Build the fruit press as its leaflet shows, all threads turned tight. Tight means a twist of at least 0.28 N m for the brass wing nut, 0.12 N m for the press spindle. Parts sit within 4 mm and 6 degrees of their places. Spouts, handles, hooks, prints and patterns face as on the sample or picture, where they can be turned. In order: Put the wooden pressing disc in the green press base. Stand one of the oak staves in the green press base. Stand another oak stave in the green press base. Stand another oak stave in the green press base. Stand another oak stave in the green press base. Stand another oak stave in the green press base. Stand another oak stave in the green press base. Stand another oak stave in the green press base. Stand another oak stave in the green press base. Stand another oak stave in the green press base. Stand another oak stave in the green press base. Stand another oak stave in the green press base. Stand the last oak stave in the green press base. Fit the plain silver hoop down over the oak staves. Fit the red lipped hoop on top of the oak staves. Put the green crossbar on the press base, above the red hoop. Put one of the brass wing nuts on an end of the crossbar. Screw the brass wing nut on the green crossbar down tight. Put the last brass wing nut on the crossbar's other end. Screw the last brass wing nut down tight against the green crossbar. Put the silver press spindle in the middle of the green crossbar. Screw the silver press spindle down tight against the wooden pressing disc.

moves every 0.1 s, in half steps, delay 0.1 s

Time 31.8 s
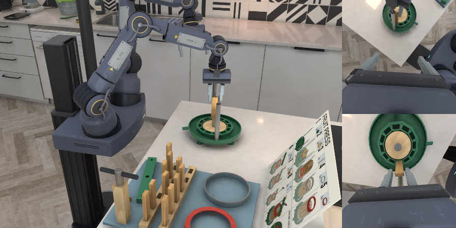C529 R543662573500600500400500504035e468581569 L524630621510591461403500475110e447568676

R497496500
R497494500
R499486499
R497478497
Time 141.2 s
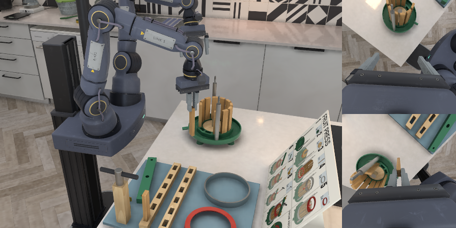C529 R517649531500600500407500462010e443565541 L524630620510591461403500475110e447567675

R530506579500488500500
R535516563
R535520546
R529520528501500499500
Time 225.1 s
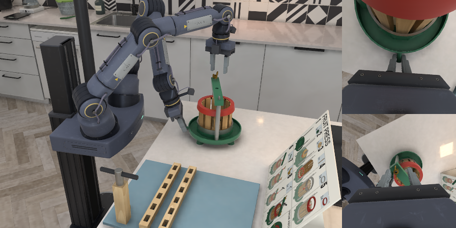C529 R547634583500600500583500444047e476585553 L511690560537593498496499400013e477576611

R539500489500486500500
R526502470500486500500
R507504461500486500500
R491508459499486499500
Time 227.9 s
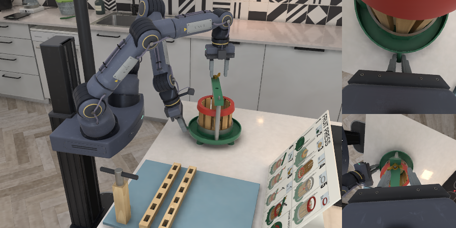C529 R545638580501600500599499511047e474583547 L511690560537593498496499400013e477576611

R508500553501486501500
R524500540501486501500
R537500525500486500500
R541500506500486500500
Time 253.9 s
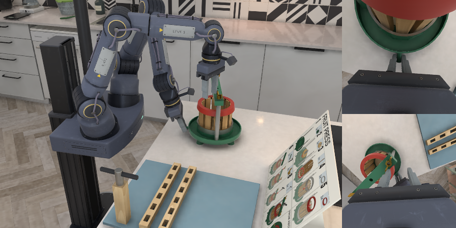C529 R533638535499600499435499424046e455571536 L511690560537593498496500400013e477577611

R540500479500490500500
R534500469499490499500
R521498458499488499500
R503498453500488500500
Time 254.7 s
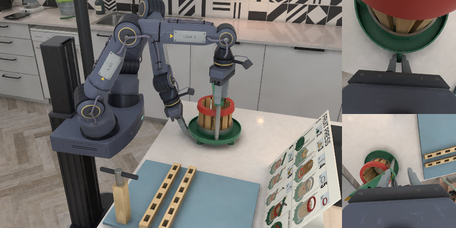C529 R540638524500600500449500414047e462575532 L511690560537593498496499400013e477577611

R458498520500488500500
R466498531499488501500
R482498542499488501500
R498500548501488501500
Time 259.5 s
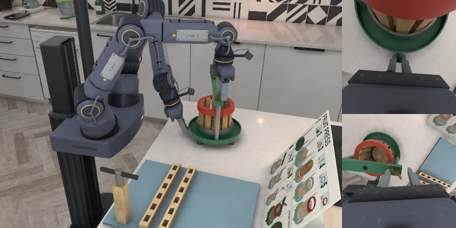C529 R544639534500600499517500402047e465577533 L511690560537593498496500400013e477576611

R513498488
R507498490
hold
R496498501
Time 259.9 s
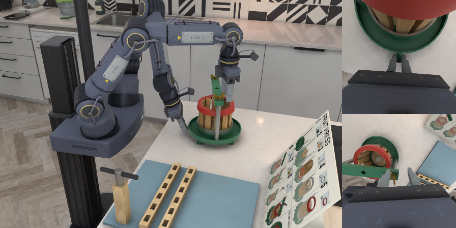C529 R547639531500600500517500402047e469580533 L511690560537593498496499400013e477576611

R481498512
R465500521
R464500526
R474504519
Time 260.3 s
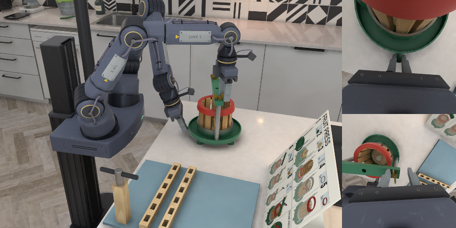C529 R544639533500600500517500401047e465577533 L511690560537593498496499400013e477576611

R485510511
R493512504
R499508501
hold
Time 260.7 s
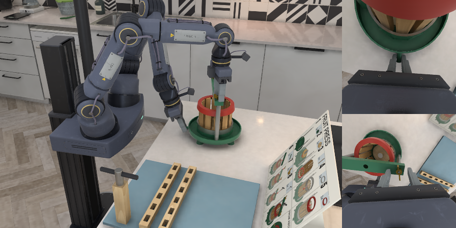C529 R541641535500600499517499401047e462575533 L511690560537593498496499400013e477576611

hold
hold
R497496503500498500460
R497496503500496500460
R499496501500494500460
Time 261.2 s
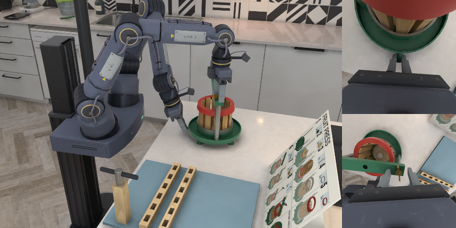C529 R541641535500600500518500402047e463576533 L511690560537593498496499400013e477576611

R499498501
R499500501500496500461
R497500503500504500500
R499500501500528500500
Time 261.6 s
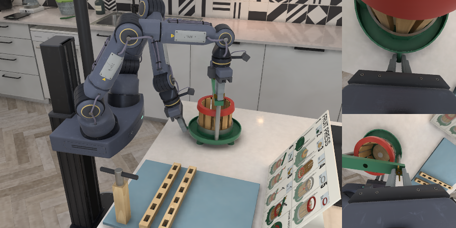C529 R541641535500600500521500402016e463576532 L511690560537593498496499400013e477576611

R499500501500558500500
R499500501500582500500
R499500501500598500500
R499500501499604499500
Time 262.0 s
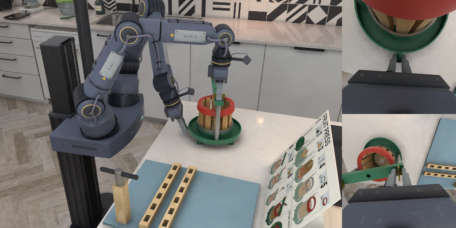C529 R541641535500600500477500403016e463575534 L511690560537593498496500400013e477576611

R499500501499606499500
R499500501499606499500
R497500500500606500500
R497500500500604500500
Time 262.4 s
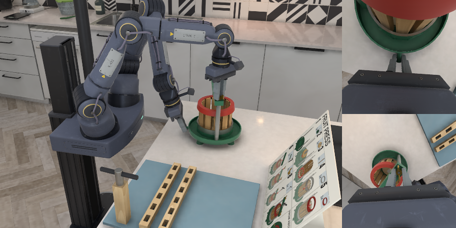C529 R541641536500600500417500445016e463575539 L511690560537593498496500400013e477577611

R497500500500606500500
R496500501499608499500
R497500503499606499500
R497500503500594500500e507504531
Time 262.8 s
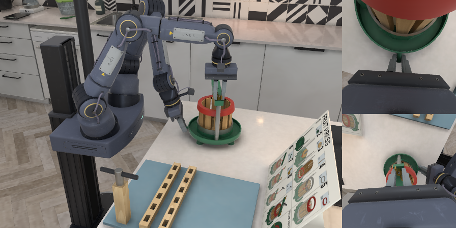C529 R541641535500600500401500516015e463575543 L511690560537593498496500400013e477576611

R497500503500578500500
R497500503500548500500
R497500503500520500500
R496500501500508500500
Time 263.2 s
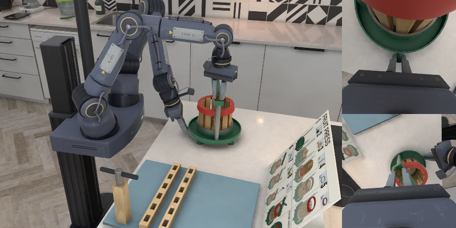C529 R541641535500600500417500556016e463575548 L511690560537593498496500400013e477576611

hold
R496500501500506500519
hold
R497498503
R499496501
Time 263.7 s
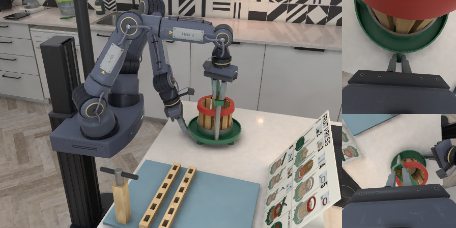C529 R541641535500600500418500557022e463575548 L511690560537593498496500400013e477576611

hold
hold
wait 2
R499496501
R497488503
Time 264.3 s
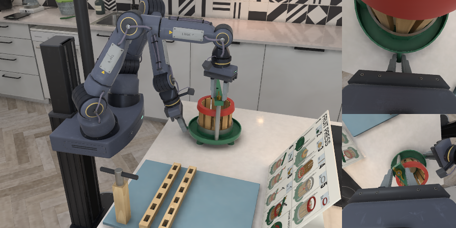C529 R541641535500600500419500558035e463575548 L511690560537593498496500400013e477576611

R497478503
R494466497
R489462488500498500500
R474470467499496501500
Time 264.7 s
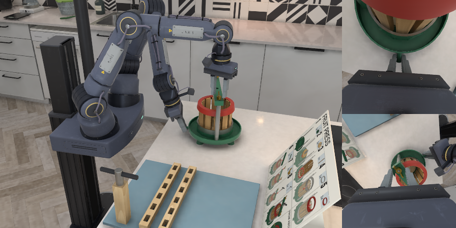C529 R541637535500600500419500558035e463575548 L511690560537593498496500400013e477576611

R459480445499490501500
R445490420497478503500
R438498410496464501500
R434502403494452503500
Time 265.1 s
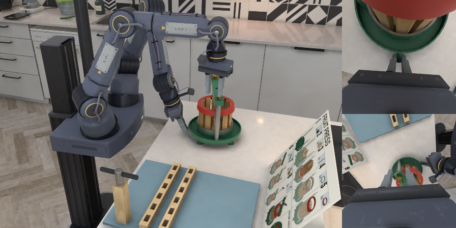C529 R533633524499600499414500551035e457571542 L511690560537593498496499400013e477576611

R431502403493444504500
R433502402491442503500
R433502402490442501500
R431500403490442501500
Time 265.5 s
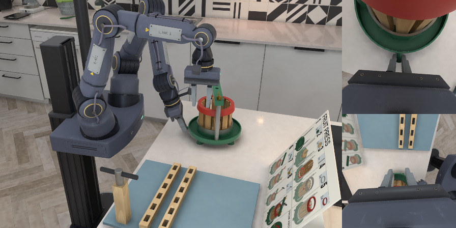C529 R520634504499600494401500517035e446568532 L511690560537593498496499400013e477576611

R432500407490442501500
R432500407492442500500
R430502407492442497500
R429502410492444497500
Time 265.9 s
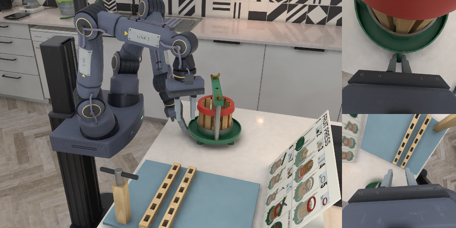C529 R506634483503599488403500475035e434566523 L511690560537593498495499400013e477576611

R428500411492444497500
R425500411492442497500
R425500417493442496500
R422502422493442496500
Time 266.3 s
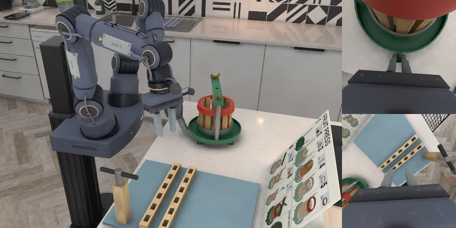C529 R491635464511598486421500439035e421566518 L511690560537593498495499400013e477576611

R418502426495442494500
R412500429495446494500
R412500435495454494500
R418508445496468496500
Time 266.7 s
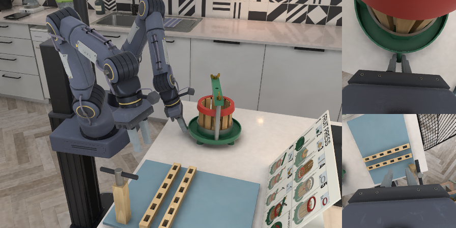C529 R475636448521597489451500413035e415567516 L511690560537593498495499400013e478576611

R435518460499482499500
R458524476
R480522491
R493514498
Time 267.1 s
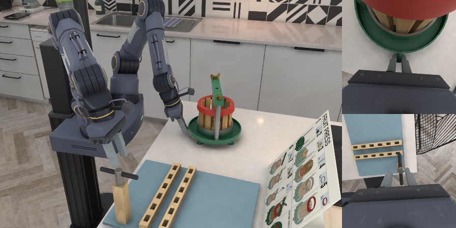C529 R461639439524597491465500406035e417567515 L511690560537593498496499400013e477576611

hold
hold
R498498504
hold
R500506503
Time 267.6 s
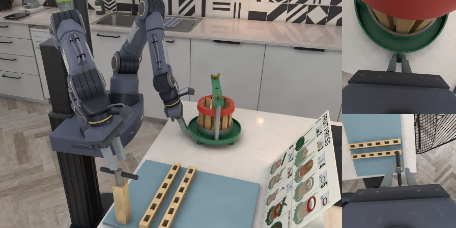C529 R461641438524597491465500406035e418567515 L511690560537593498496499400013e477576611

R500514503
R500528503500502500500
R500538503
R500542503
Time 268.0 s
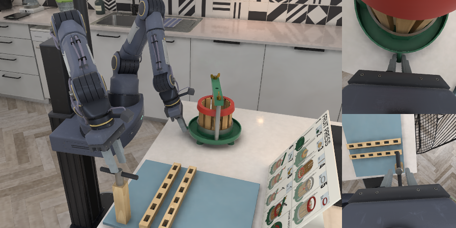C529 R461644438524597491465500406035e419568514 L511690560537593498496499400013e477576611

R498542504
R497532503
R497522503
hold
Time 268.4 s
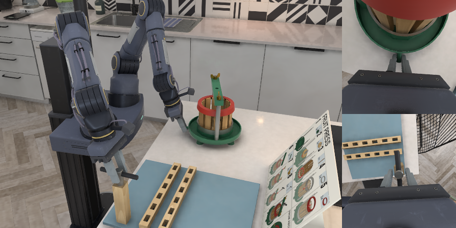C529 R461653438524597491464500407035e423568513 L511690560537593498496499400013e477576611

R500500503
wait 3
R497498503
R498498504
hold
R498498504
hold
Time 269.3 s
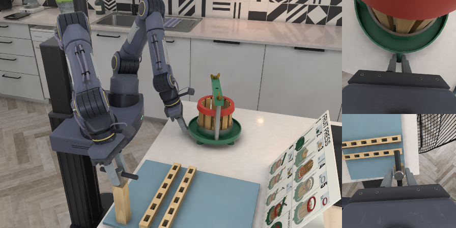C529 R461654438524597491464500407035e423568513 L511690560537593498496499400013e477576611

hold
hold
R498498504500500500465
R498500504
hold
R499498501
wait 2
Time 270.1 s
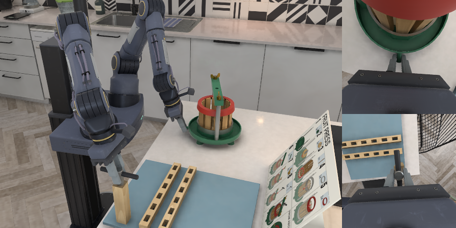C529 R461655439524597491464500407023e423568513 L511690560537593498496499400013e477576611

hold
R499494501
R499484501
R497472503
R498452504
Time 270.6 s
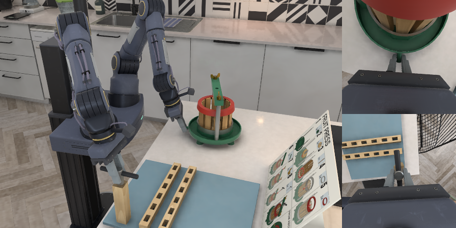C529 R461653438524597491464500407023e423568513 L511690560537593498496499400013e477576611

R498432504
R500422503
R499420501
R497422503
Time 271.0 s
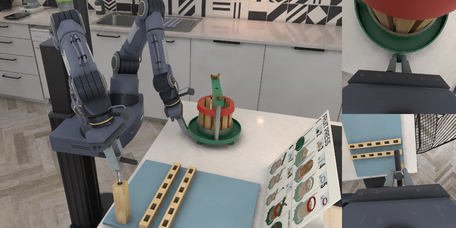C529 R461640439524597491464500407023e418567515 L511690560537593498496500400013e477576611

R497422503
R498422504
R500424503
R504434507
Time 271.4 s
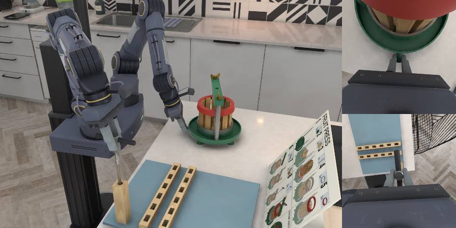C529 R461625439524597491464500407023e415567516 L511690560537593498496500400013e478576611

R509446513
R529456531499498499500
R548466548499494499500
R566474564500484500500
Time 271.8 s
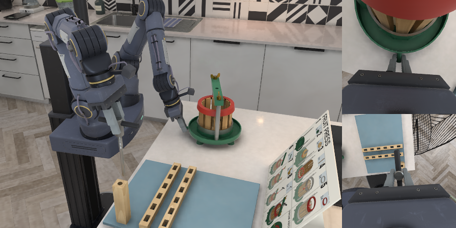C529 R465615442524597491465500406023e414567516 L511690560537593498496500400013e477576611

R572482575500476500500
R577486582500468500500
R575486589501462499500
R572486592501458499500
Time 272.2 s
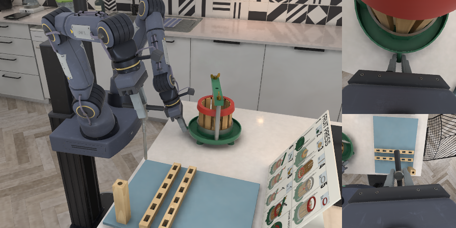C529 R481612457525597495483499401023e412567517 L511690560537593498496500400013e477576611

R569486594500458500500
R565484596500460500500
R563484600500458500500
R562484601501458499500
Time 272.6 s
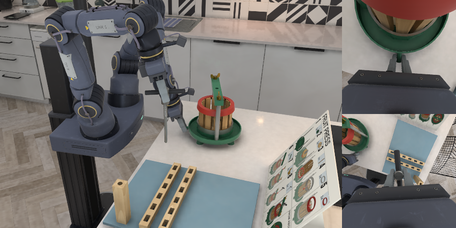C529 R495610476525597503512500401023e415567517 L511690560537593498496500400013e477576611

R559486598501460499500
R558486600500458500500e539496515
R559486604499458499500e546496520
R557484605499458499500
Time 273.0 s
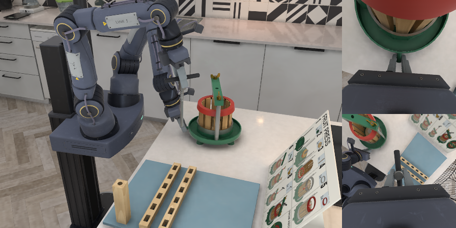C529 R508608496523597511542500409023e421566518 L511690560537593498496500400013e477576611

R552486599500460500500
R553486604500458500500
R552486602501458499500
R550486604501458499500
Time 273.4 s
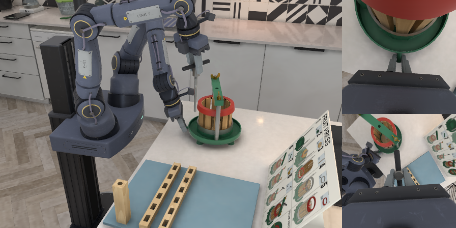C529 R519605517519597516566500425023e432566523 L511690560537593498496500400013e477577611

R549486602500460500500
R549486602500460500500
R550486604500460500500
R550486601501468499500
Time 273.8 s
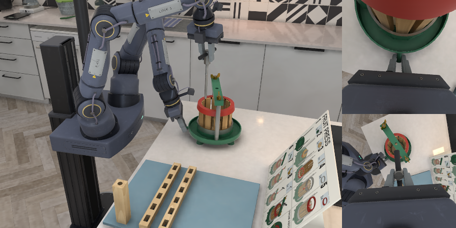C529 R530603538513597522585500448023e445568529 L511690560537593498496500400013e477577611

R548486598501474499500
R541488585501484499500
R532492566
R520496542500498500500
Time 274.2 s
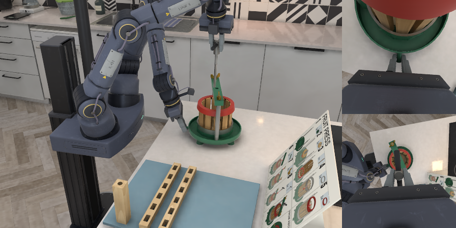C529 R540601556510597524593500462023e461574537 L511690560537593498496500400013e477577611

R509502524
R503502509
hold
hold
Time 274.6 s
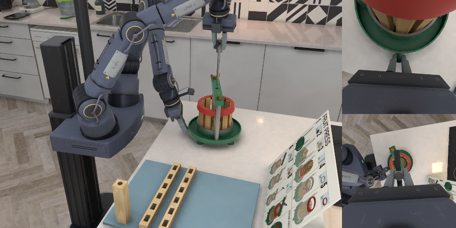C529 R542602561509597524593500463023e465576541 L511690560537593498496500400013e477577611

hold
hold
R497498500
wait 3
R496502501
R496508498
R496516498
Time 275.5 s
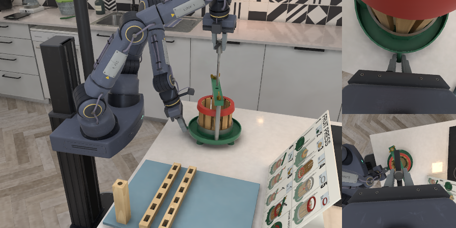C529 R542603560509597524593500463023e465576541 L511690560537593498496500400013e477577611

R497520500
R497518503
R497512503499500499500
hold
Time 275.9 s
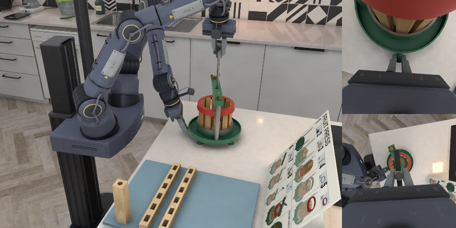C529 R542607560509597524593500463023e463575539 L511690560537593498496500400013e477577611

hold
hold
R497506503
R496518501
R496534501e490494501
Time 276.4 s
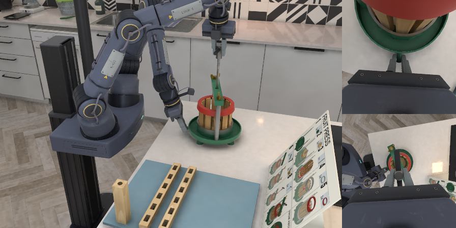C529 R542608560510597523593500463023e462574539 L511690560537593498496500400013e477577611

R497546500
R499558501
R499560501
R497556503
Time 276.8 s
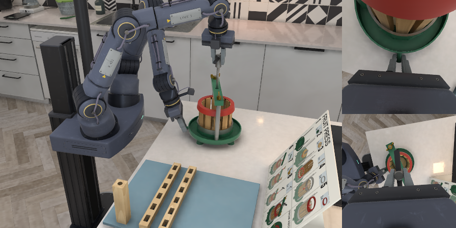C529 R542618560510597523593500463023e459573539 L511690560537593498496500400013e477577611

R496544501
R496532501
R499522501
R499514501
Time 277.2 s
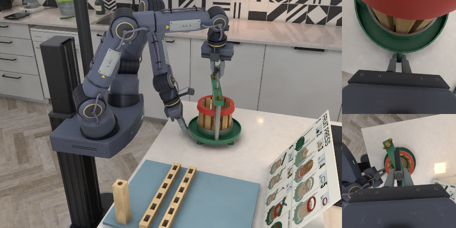C529 R542628560510597523593500463023e458572537 L511690560537593498496500400013e477577611

R499510501
hold
hold
R497504503500514500500
R499502501500528500500
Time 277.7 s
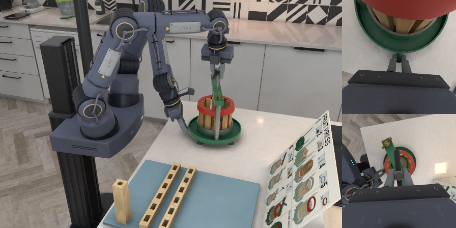C529 R542630560510597524593500463023e459573537 L511690560537593498496500400013e477577611

R500502503500540500500
R500502503500548500500
R499502501500550500500
R499502501500550500500
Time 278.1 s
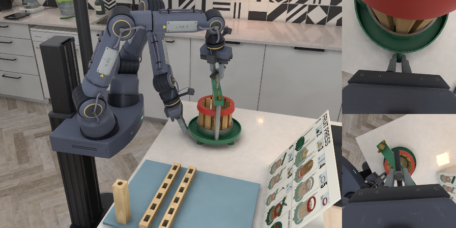C529 R542630560515597520580500440023e456571539 L511690560537593498496500400013e477577611

R499502501500546500500
R499502501500536500500
R499502501500522500500
hold
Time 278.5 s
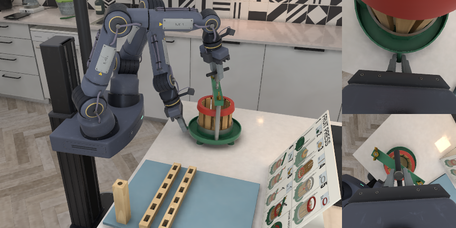C529 R543630560521597515558500418023e453569541 L511690560537593498496500400013e477577611

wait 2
R500504503500500500540
R500504503500500500540
R500504503500498500540
R500504503500498500540
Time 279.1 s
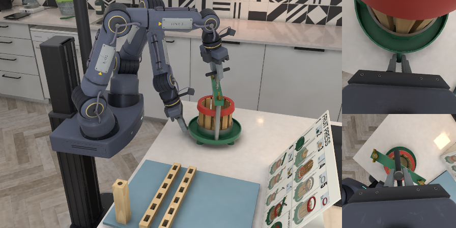C529 R543630560521597514554500416023e452569542 L511690560537593498496500400013e477577611

R499502501500500500540
R496498501500500500540
R496496501500500500532
R497498503
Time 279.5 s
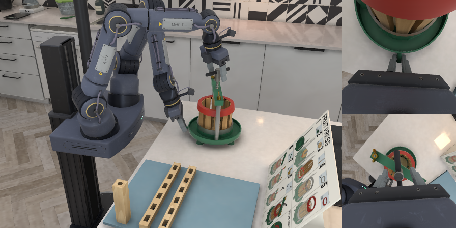C529 R543631560521597514554500416065e452569542 L511690560537593498496500400013e477577611

hold
hold
R497494500496500504500
R497486500488500517500
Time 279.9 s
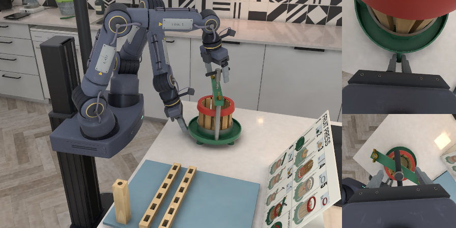C529 R543631560521597514554500416089e452569542 L511690560537593498496500400013e477577611

R496480501482498528500
R494480500479498530500
R481484504484500524500
R463492513e494496520
